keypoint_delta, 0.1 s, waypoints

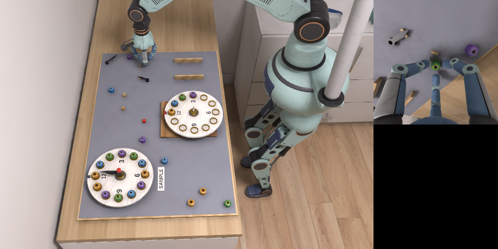R -173 1090 1149, 0 100 0, -14 0 99, 32, tips 0 -23 146, 21 12 147, -21 13 146. Base. Camera 1126, 0 81 59, 100 0 0

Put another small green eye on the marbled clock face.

R500507500498501513501500486t500508500i494497500m506496500 B500500500
